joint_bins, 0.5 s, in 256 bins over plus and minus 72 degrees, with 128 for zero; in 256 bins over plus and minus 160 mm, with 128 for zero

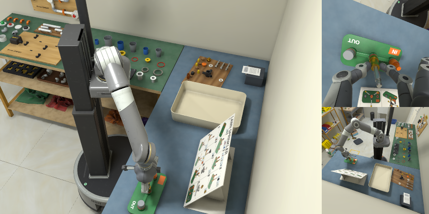R joints 78 50 12 84 -24 62 -166, 274 -563 103, 1 12 -99, 11 99 12, 20, tips 0 -23 176, 30 122 160, 0 20 179, -30 125 156. Torso joints 828. Base. Camera 337 -1371 1413, 0 70 -71, 100 -1 0

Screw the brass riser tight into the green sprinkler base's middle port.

123 122 114 138 157 112 208 2 128 145 121 128 117 137 128 109 118 128 118 136 127 128 128 128
